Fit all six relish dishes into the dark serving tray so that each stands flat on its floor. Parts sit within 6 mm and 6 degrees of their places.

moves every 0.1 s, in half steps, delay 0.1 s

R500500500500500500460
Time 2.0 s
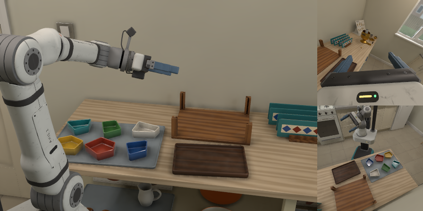C527 R508608521596526504515459410110e422566436

R498512521502502508460
R495528556506506519460
R490548592508508531460
R482560612508510537460
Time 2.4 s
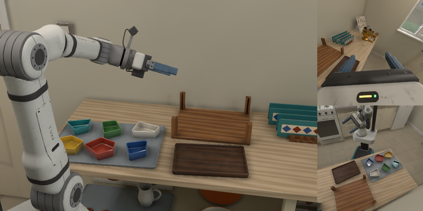C527 R507613531593538502516464408083e426565446

R471568616508510539460
R462572616508508537460
R455574611508508537460
R449574608506508538466
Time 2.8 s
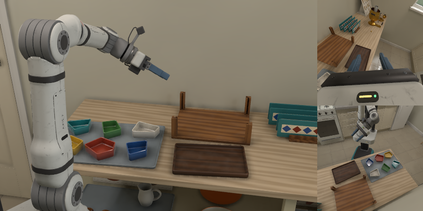C527 R500627554580561498519473406047e432566469

R442574606505506536500
R437576603505506536500
R432576597505506534500
R427576594505504534500
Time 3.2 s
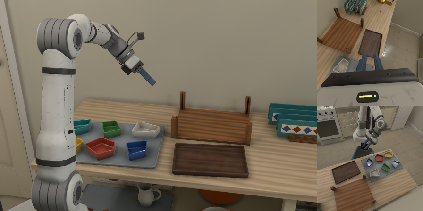C527 R487642575562578497520480404022e435572490

R423578591503504534500
R420576588503504534500
R416576587503504534500
R413574583502504532500
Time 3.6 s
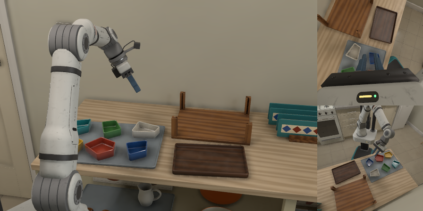C527 R468660595539592496521487403022e435581507

R408572578502504532500
R403568577503504534500
R395560574501502536500
R388548574501502536500
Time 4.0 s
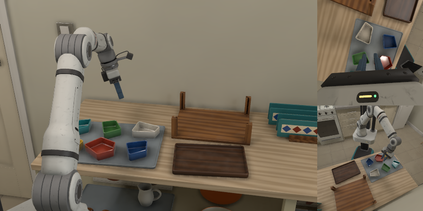C527 R451671609519598496521492403022e433593522

R386548570501502536500
R388556564499502535500
R393570554499502535500
R395580548500502533500
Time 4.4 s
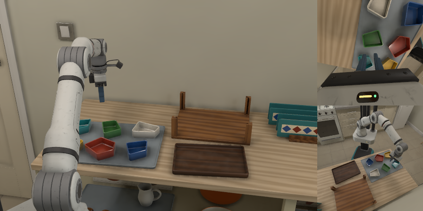C527 R428683622495600495521496402022e430608534

R404580540500502529500
R413574532499502527500
R431560524500502520500
R454542515501500516500
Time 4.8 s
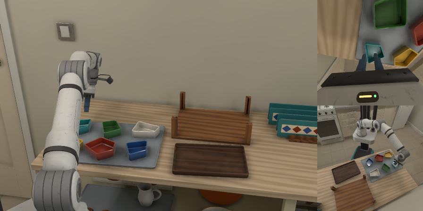C527 R410698629477597494520499402022e426621542

R473524508
R487512505501500504500
hold
R500500500
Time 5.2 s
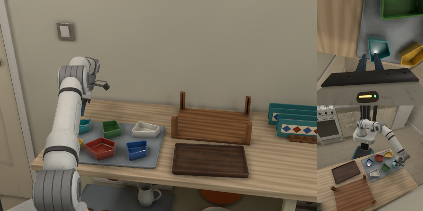C527 R406701630473596494521500402022e425624544

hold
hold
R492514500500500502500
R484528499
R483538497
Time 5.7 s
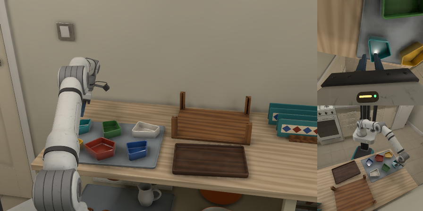C527 R405704630472596494521500402022e425625544

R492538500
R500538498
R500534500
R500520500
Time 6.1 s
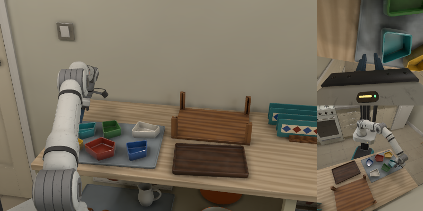C527 R404712630473596494521500402022e424628545

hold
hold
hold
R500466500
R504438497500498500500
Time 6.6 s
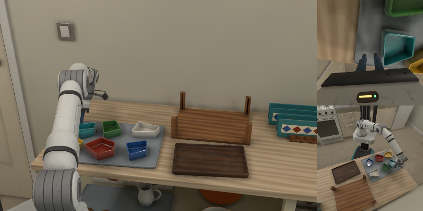C527 R404713630473596494521500402022e424628545

R518434478
R534464458498496500500
R536486458
R524500469
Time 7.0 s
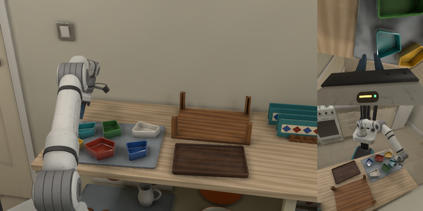C527 R408702625472596494522500403022e427617540

R511506483500498498500
R505504493
R502502500
hold
